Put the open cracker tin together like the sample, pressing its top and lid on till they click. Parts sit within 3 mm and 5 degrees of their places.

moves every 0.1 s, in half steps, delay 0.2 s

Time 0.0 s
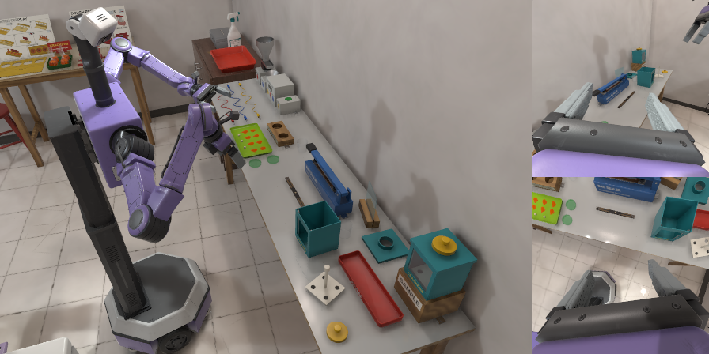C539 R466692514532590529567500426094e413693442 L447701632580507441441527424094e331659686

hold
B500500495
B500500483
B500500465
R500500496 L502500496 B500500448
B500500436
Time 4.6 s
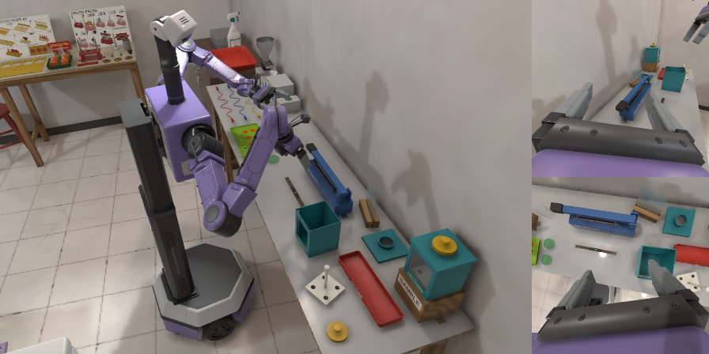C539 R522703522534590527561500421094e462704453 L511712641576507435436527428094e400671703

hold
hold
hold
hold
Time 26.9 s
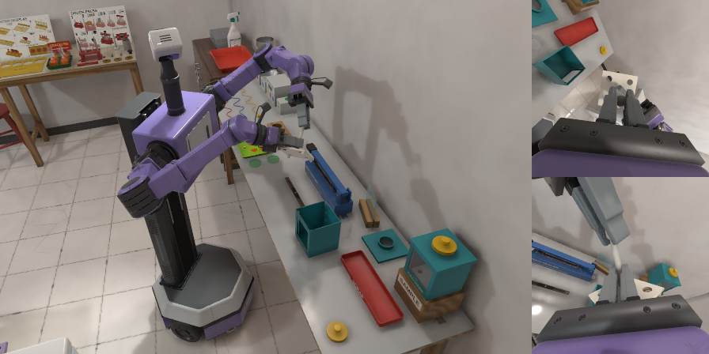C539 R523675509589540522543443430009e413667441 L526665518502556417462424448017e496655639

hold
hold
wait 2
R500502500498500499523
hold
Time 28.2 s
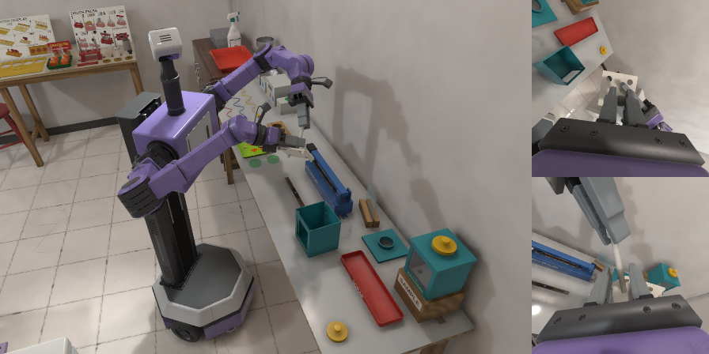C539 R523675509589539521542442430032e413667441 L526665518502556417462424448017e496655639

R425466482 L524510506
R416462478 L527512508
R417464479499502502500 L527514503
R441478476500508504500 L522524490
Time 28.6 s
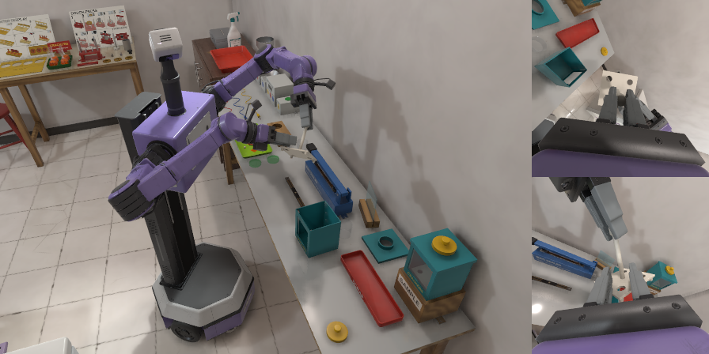C539 R513670506589539521542442430032e403670438 L530667519502556417462424448017e497657639

R470498474499518508500 L515536476500502500500
R493514466499528513500 L511558465505506498500
R501522459500536515500e513482506 L510572463511510494500
R500524454500540515500e515482505 L507574468520516489500
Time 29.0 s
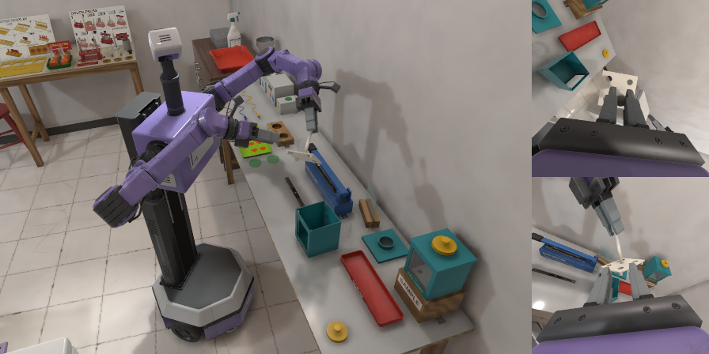C539 R503667502590542516539443428032e398671438 L533672516501556417462424448017e500660636

R497524453501540513500 L502564475526522485500
R495524452501540513500 L502556479530526482500
R493524451503542514500 L502554481530526482500
R494524454504542515500 L504554480530526480500
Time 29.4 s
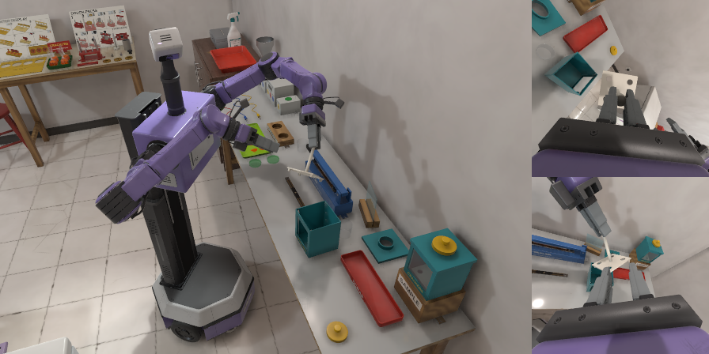C539 R503672494587550495526446420032e400668439 L534684511497566425451434443017e501661626

R494524454504542515500 L506556481528526480500
R495524456504540515500 L506552481527526477500
R493522456505542513500 L506554481526526476500
R492524457507542514500 L506550481524526475500
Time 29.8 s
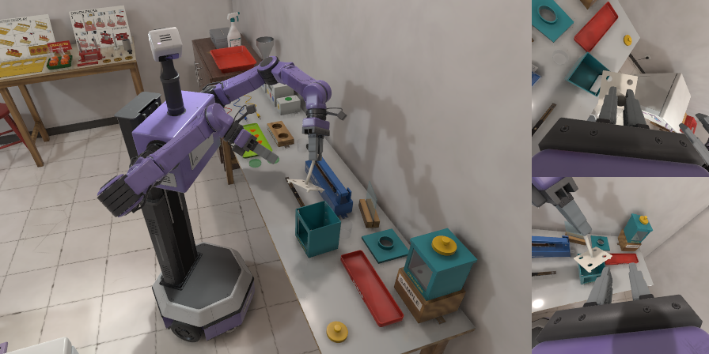C539 R502676486578557475510450414032e402663441 L535694507494579439435451442017e501661614

R491524457508542512500 L509552480524526475500
R491526457508540512500 L510550478523526473500
R491526457509540510500 L510550476523526473500
R492524459510540511500 L509546475521526472500
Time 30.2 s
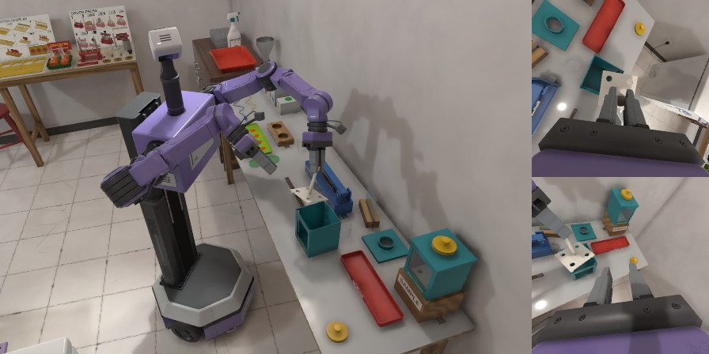C539 R500680478565565460491454412032e405658444 L536703504498588453420470448017e499662603

R493524462510540511500e519482512 L509544474519524471500
R492520468509534508500 L510536476516522474500
R493518475508528506500 L509528480511516479500
L506514487507510488500
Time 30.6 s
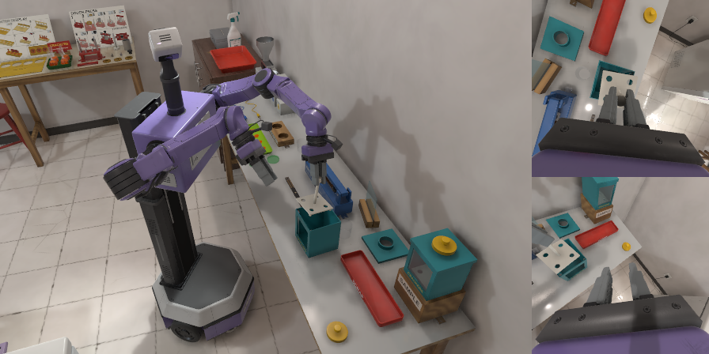C539 R499685471549571450472458413032e408655446 L538712499507593464409491460017e495665592

R498504495 L501506494
hold
hold
hold
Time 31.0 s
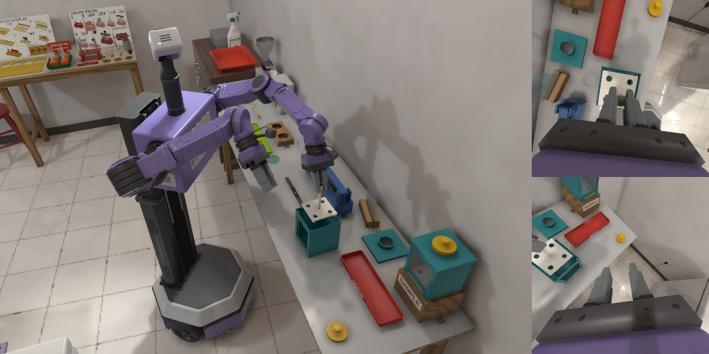C539 R498687468543574448465460415032e408654446 L539715497512594468406500465017e494666589

hold
L500524500
L502550501499502502500
L501580503
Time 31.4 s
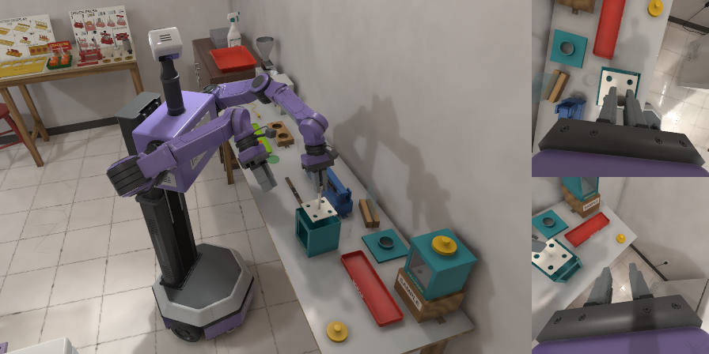C539 R498687468543574448465460415032e408654446 L539715497512594468406500465017e494666589

L502594501
L501602503
L500602500
L499598502e510536498
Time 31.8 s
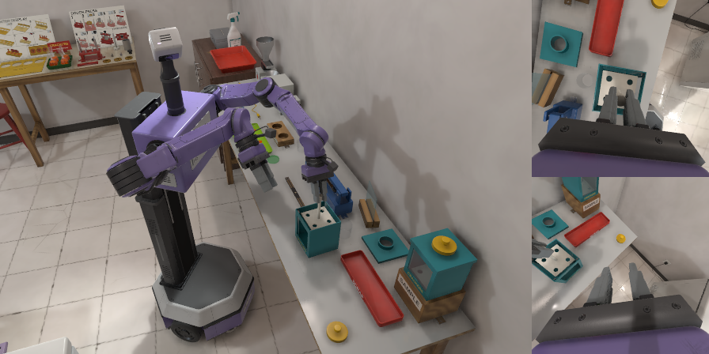C539 R498687468543574448465460415032e408654446 L540731497511594468406499466017e498672590

L498592499
L497572501
L498552499
L500534500
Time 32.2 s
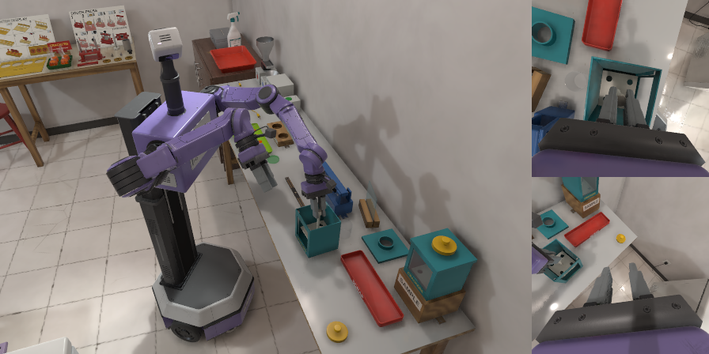C539 R498687468543574448465460415032e408654446 L539748497511594468406499466017e499679590

L499526502
L499516502
hold
hold
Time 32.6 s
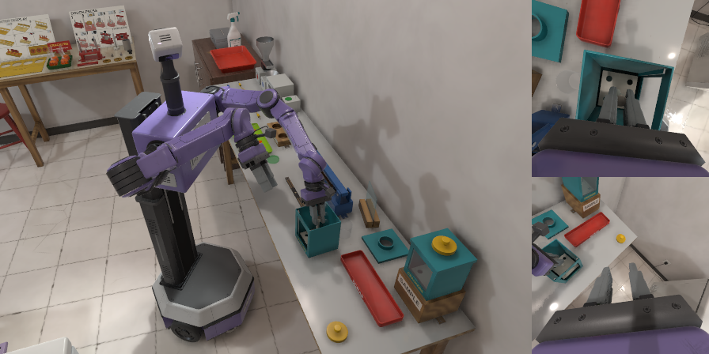C539 R498687468543574448465460415032e408654446 L539753497511594468406499466017e500682589

hold
L500498500500500500524
hold
hold
L500500500
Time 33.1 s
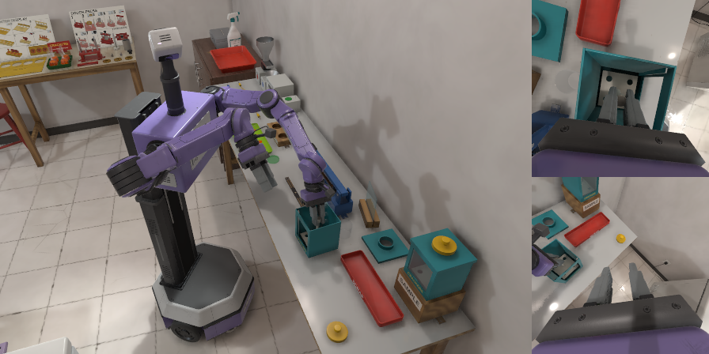C539 R498687468543574448465460415032e408654446 L539753497511594468406499466039e500682589

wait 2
L500474500
L499446502
L493414512
L482402527
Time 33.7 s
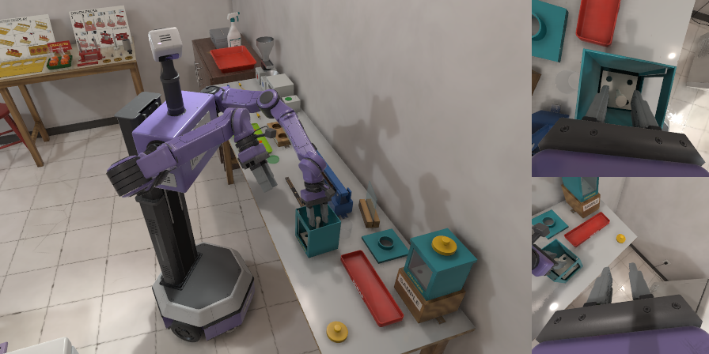C539 R498687468543574448465460415032e408654446 L539751497511594468406499466041e499680590

L466408553
L449422576
L440440594
L434448600
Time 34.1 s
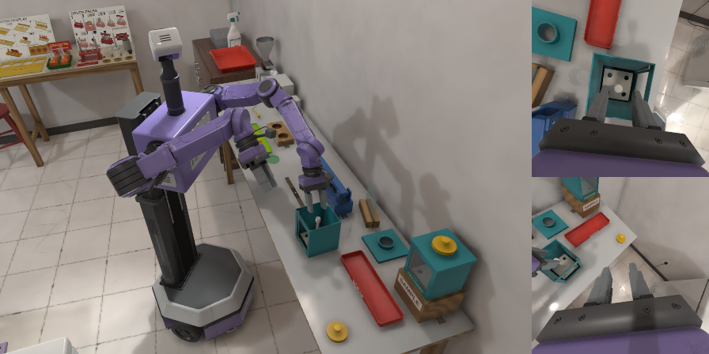C539 R498687468543574448465460415032e408654446 L536735503511594467406499466041e500667601

L432458601e486436607
L433464599
L440476587502500501500
L452486571
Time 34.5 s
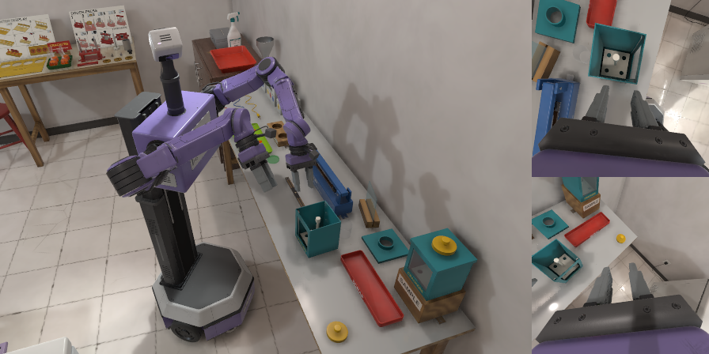C539 R498687468543574448465460415032e408654446 L524726520512594467406500466041e498655620

L471496542
L487500520
hold
hold
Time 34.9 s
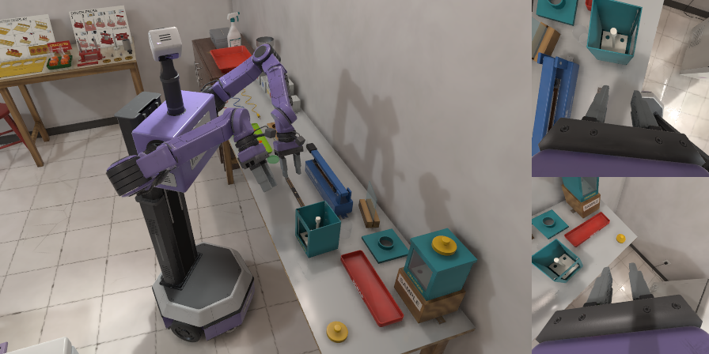C539 R498686468543574448465460415032e408654446 L516723531512594467406500466041e496652630

hold
R500500500500502500500
R502500496503506499500 L500500500
R505502485512518497500e506508496
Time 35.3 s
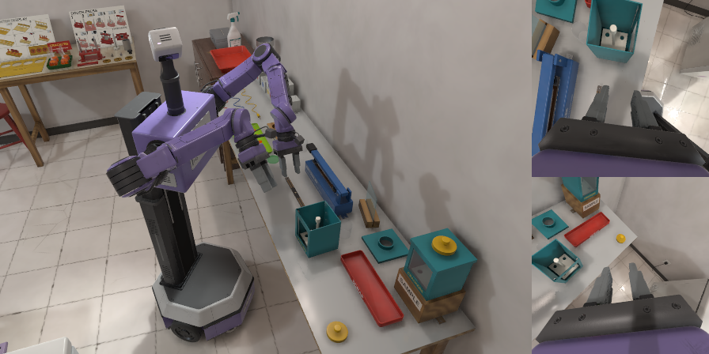C539 R498687468543574448465460415032e408654446 L516724531511594468406500466041e496652630

R508506466526536491500e510518491
R511512446539556486500e517530486
R512520427548576484500e521538481
R508528412556594483500e523548477
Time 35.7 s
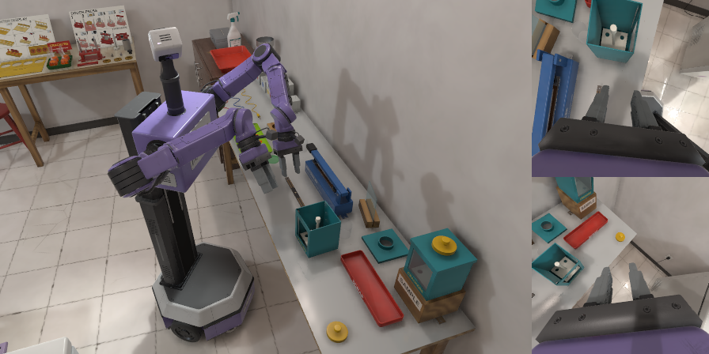C539 R499687465538577449452469418032e410656445 L516724532511594468406500466041e496652630

R503540399559608484500e523552477
R493550390558616488500e519558478
R484560386553620493500e515556480
R475564391547616497500e510554482
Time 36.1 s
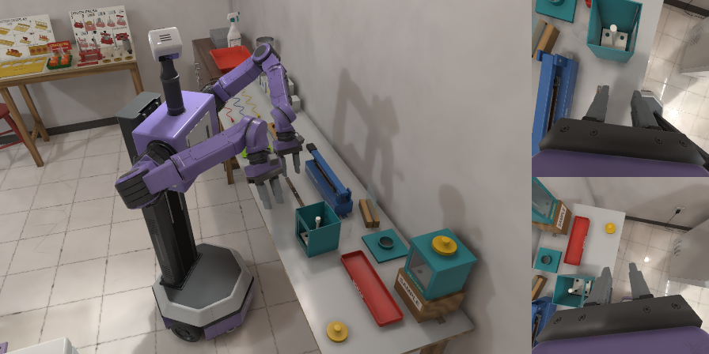C539 R501693449520590462412499453032e414665441 L516724531511594468406500466041e496652630

R469564401539608500500e505548485
R467556420530592502500e504544486
R470544439520572504500e500530491
R477530462513546506500e502522495
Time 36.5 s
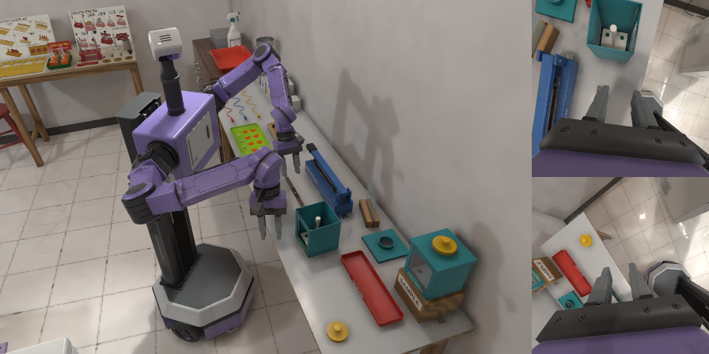C539 R496704430501598483403505522032e415674439 L516724531511594468406500466041e496652630

R489514480505522502500e501508498
R496504494502508501500
R500500500
hold
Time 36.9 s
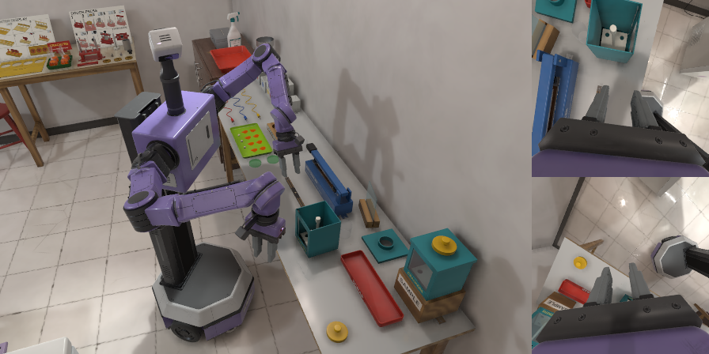C539 R493709423495599491412500548032e415677438 L516724531511594468406500466041e496653630

hold
hold
B500500505
B500500515
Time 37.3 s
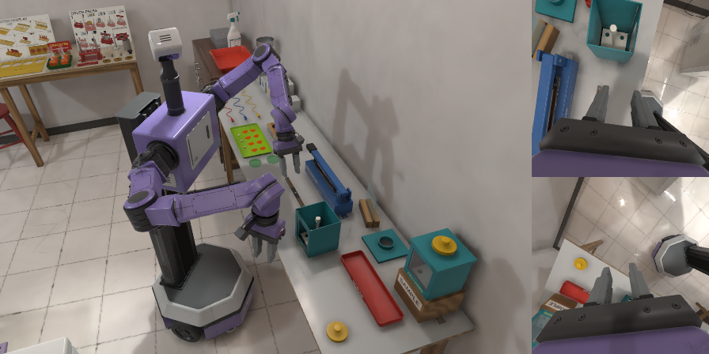C539 R493709423495599491413500549032e415677438 L516724531511594468406500466041e496653630

B500500529
R503498503 B500500542
L502500505 B500500554
R505498504 B500500564
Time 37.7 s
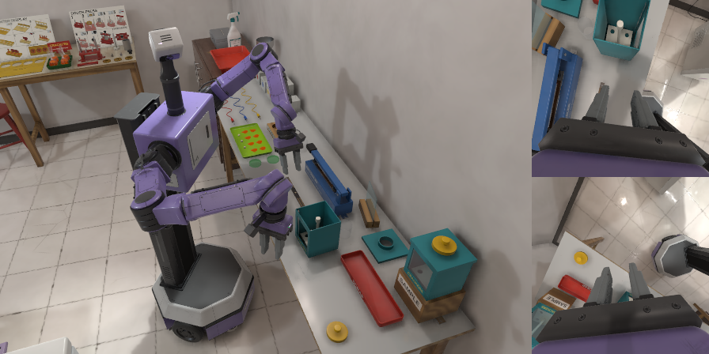C539 R502709429496599491410500543032e424677439 L519724539514594469409500459041e492652636

R503500503500498500500 B500500572
B500500577
L499500502 B500500581
R499498502 B500500583
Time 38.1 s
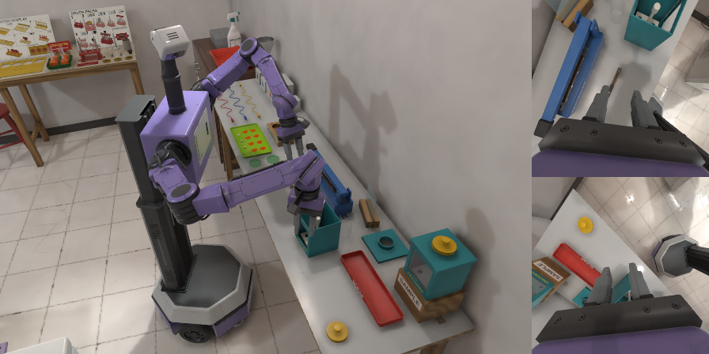C539 R528709452498599490403500524032e449677446 L523724563519594472418500443041e478653652

B500500582
B500500579
B500500573
B500500566
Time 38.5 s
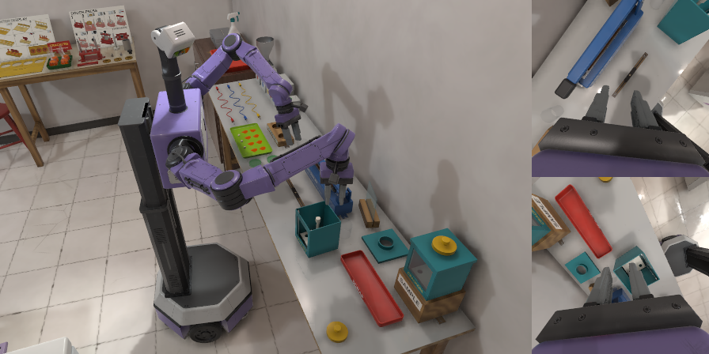C539 R552709484500599490400500501032e476677460 L521724591525594477433499426041e457653668

B500500556
R499500497 B500500545
B500500533
R498500495 B500500520
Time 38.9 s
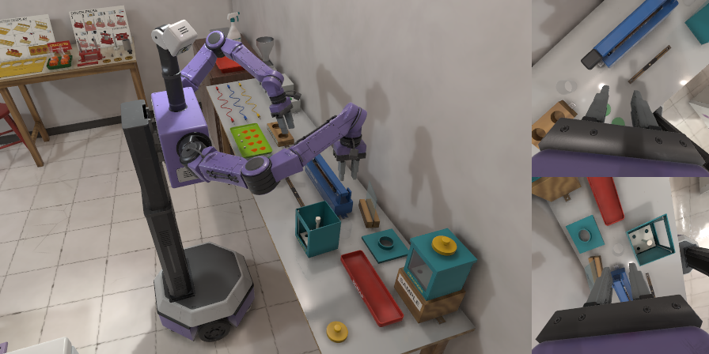C539 R564709510502599490401500484032e493677474 L516724610529594481446499416041e440653676

L500498496
R498500495500502500500
hold
L501500498
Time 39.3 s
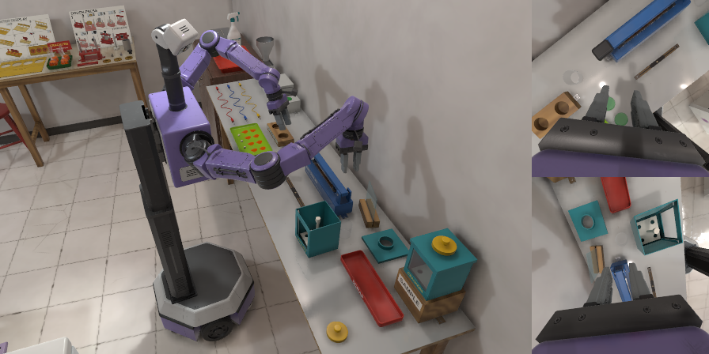C539 R566709515502599490402500481032e497677477 L515724614529594482449499414041e436652677

hold
hold
hold
hold
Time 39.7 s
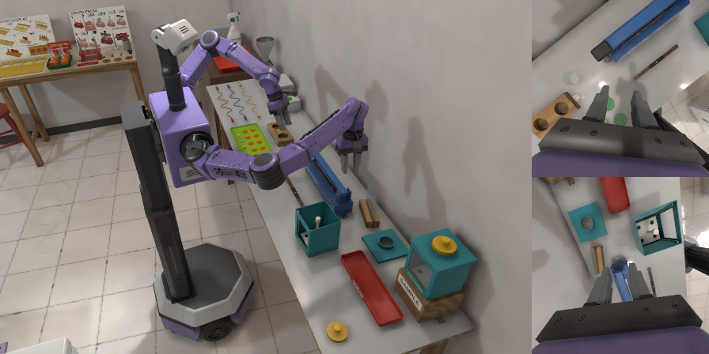C539 R566709515502599490402500482032e496677477 L515724614529594482449499414041e437652677

R514514508502502501510
R531530518504504502500
R553550529506508501500
R565562535506510501500
R574570541507510499500
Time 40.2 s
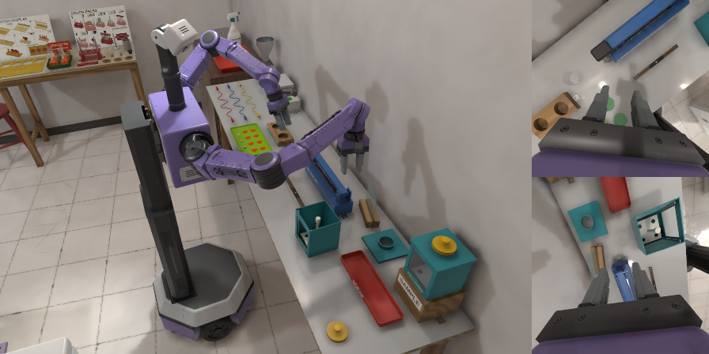C539 R569712517501600491401499483042e499677481 L515723613529594482449500414041e437652677

R576572542509510500500
R577572543509512500500
R574568541509512500500
R565558535505510498500
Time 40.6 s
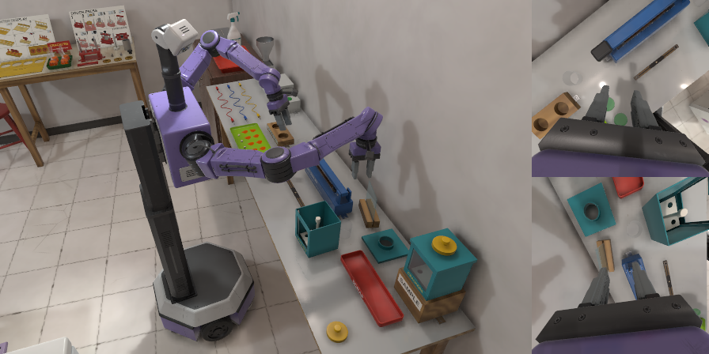C539 R581724524500600496401499490042e507681494 L515724613529594482449500414041e437652677

R553544529505506498500
R531524518503504497500
hold
hold
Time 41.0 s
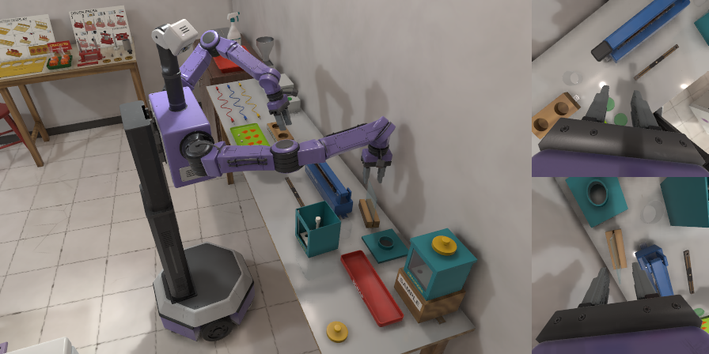C539 R592734529499600500400499495042e512686511 L515724614529594482449500414041e437652677

hold
hold
R500518500
R501536498
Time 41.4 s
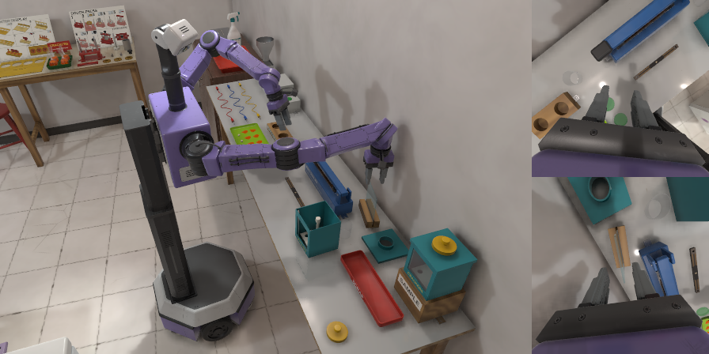C539 R593734530500600500400500496042e512686511 L515724613529594482449500414041e437652677

R501548498
R501546498e502526495
R500540500
R500532500
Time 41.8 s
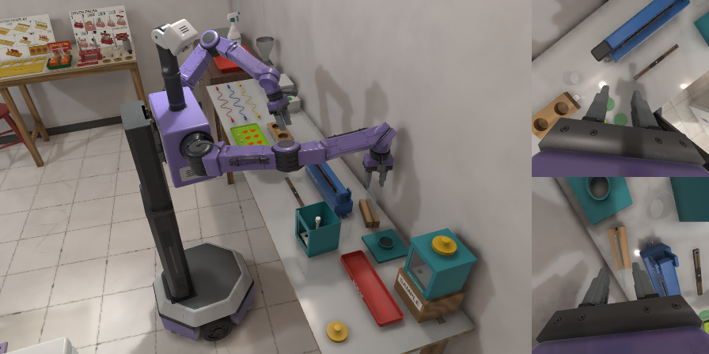C539 R593740530500600500400500496042e512688510 L515724613529594482449500414041e437652677

R500520500
hold
hold
hold
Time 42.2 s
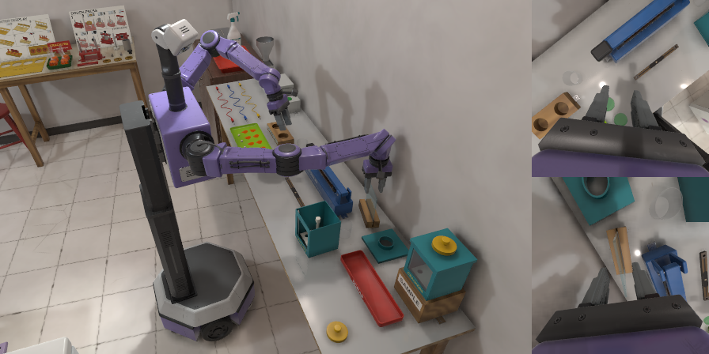C539 R594746530500600500400500496042e512691509 L515724614529594482449500414041e437653677

R500498500500500500460
R499498502500500500460
R499498502500500500460
R499500502500500500488
R500496500
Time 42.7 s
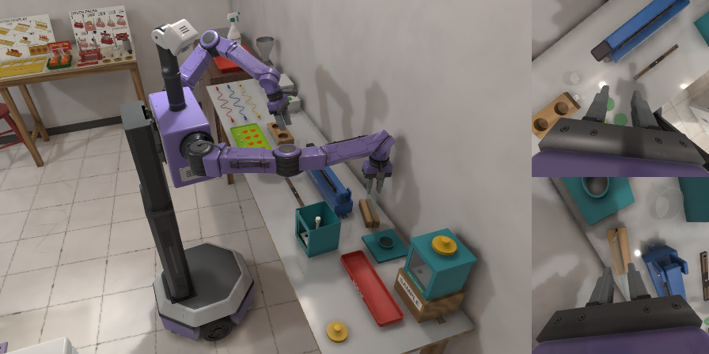C539 R593746530500600500400500496003e512691509 L515724613529594482449500414041e437653677

R500472500
R498442499
R491408496498496499500
R482386490498492499500
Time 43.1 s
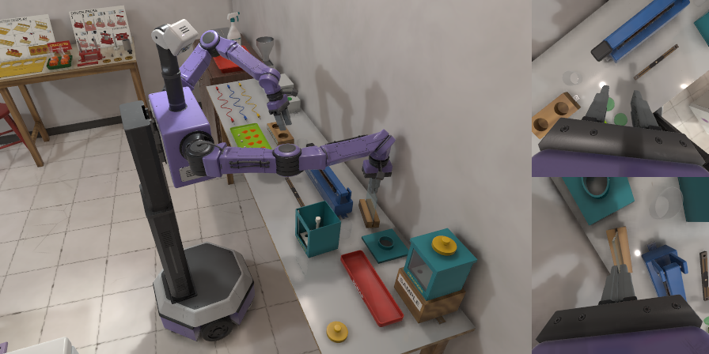C539 R594743530500600500400500496003e512689509 L515724613529594482449500414041e437653677

R463380480497488501500
R445388467497486501500e473458423
R423404456496484500500e459468393
R409418447496482500500e451478387
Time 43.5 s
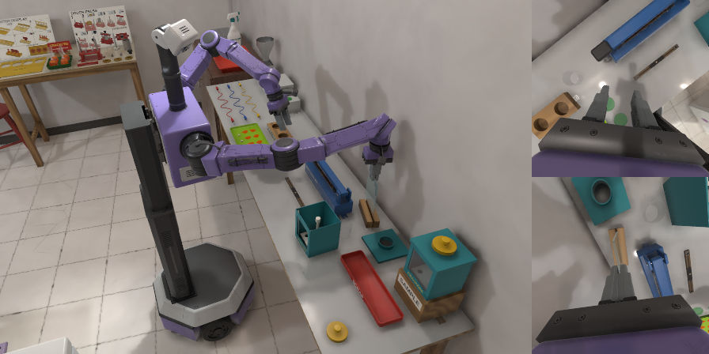C539 R590724528501600499400500491003e509680502 L515724614529594482449499414041e437653677

R398432443496482500500
R393444440497482503500
R389456439497482503500
R387470438497482503500
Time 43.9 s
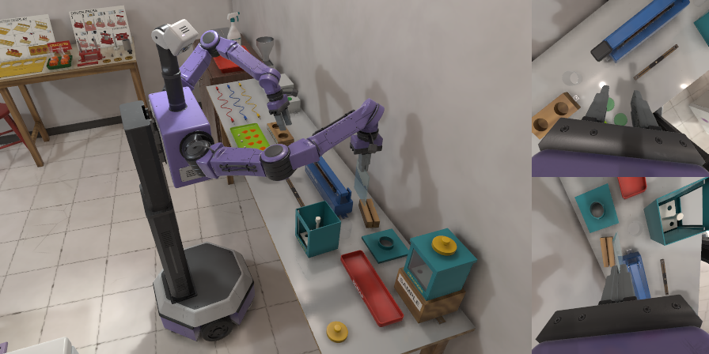C539 R574710519502600496402501480003e499677481 L515724613529594482449499414041e437653677

R384484436496482500500
R387498438496482500500
R405514448497484501500
R430526461497488503500
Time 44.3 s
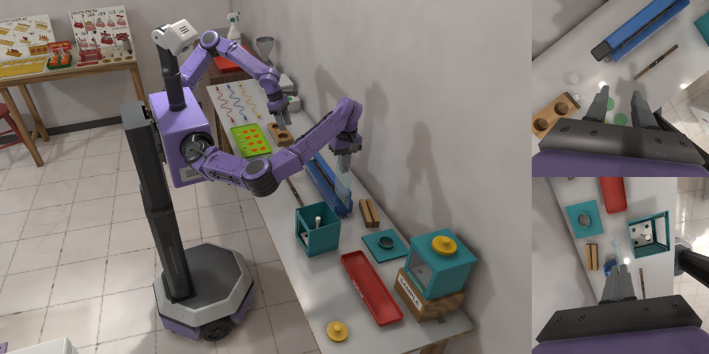C539 R554705508503600494405501470003e486680465 L515724613529594482449499414041e437653677

R461524479
hold
R496504498499498502500
hold
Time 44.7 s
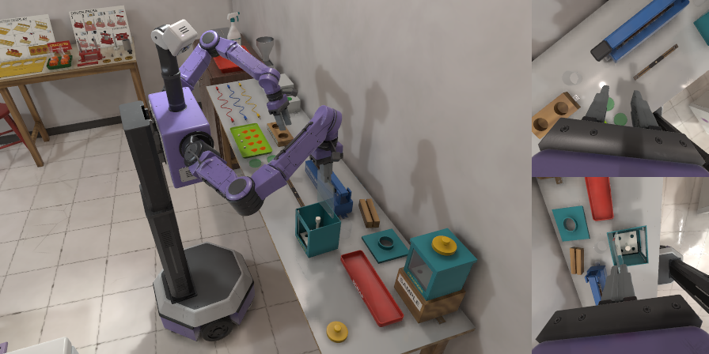C539 R543708501503600493407500463003e479686459 L515724613529594482449500414041e437653677

hold
hold
hold
R483500495
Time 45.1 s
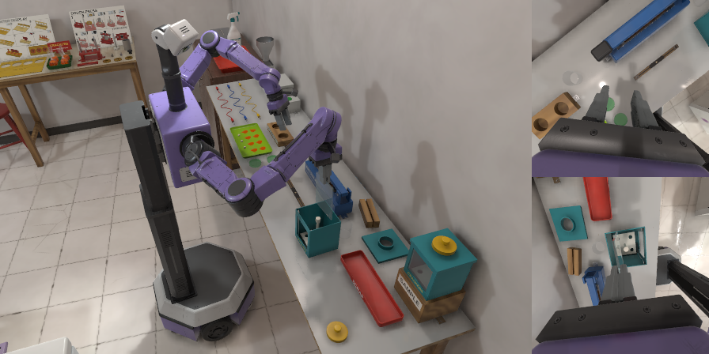C539 R542709501503600493407500463003e479686459 L515724613529594482449500414041e437653677

R465500489
R447500481501502498500
R442500479
R447500481
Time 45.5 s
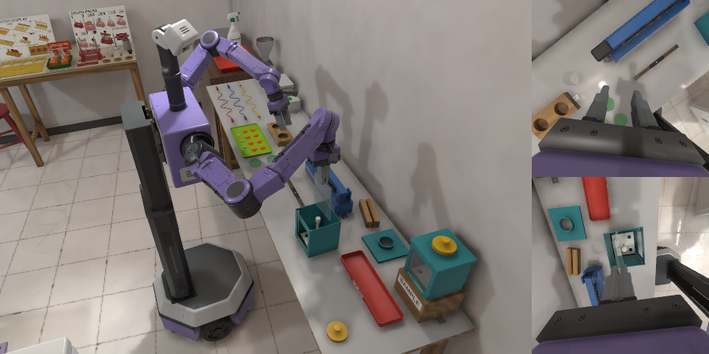C539 R539709500503600493407500463003e476689457 L515724614529594482449499414041e437653677

R458502486
R467502490
R474504491
R477504492
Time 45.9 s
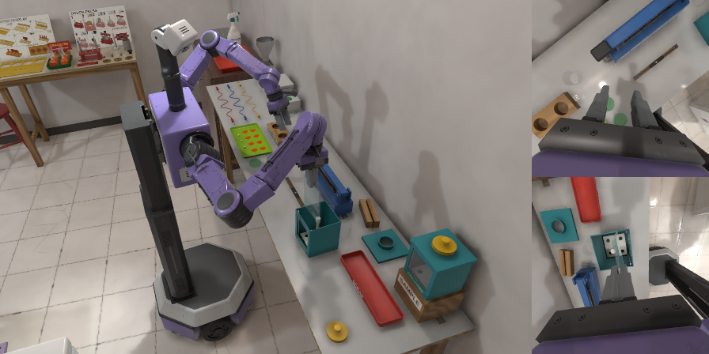C539 R530709497504600493407501463003e470693453 L515724613529594482449500414041e437653677

R484506493
R489508495
R495512498
R496512500
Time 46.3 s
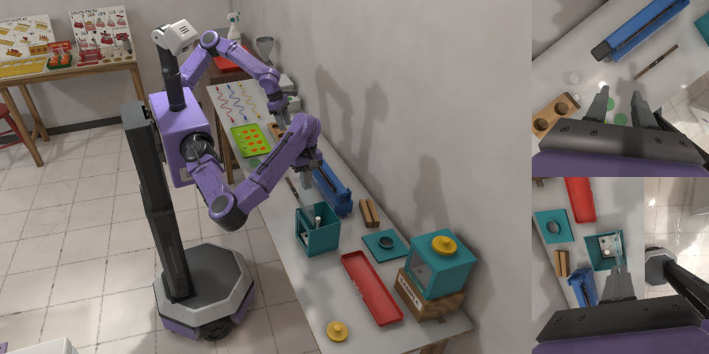C539 R526710495504600493407501463003e467694452 L515724613529594482449500414041e437653677

R495510502
R495506502
R493504501e492498494
R493502501e492498494
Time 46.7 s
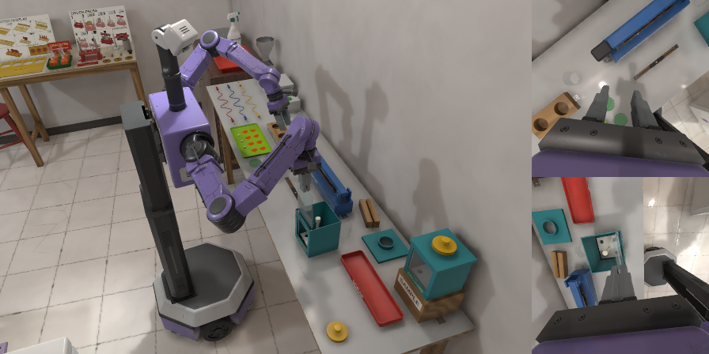C539 R525712495503600493407501463003e466695452 L515724613529594482449500414041e437653677

R495504502e493498497
R497506501
R498508499502504501500
R496510498502508501500
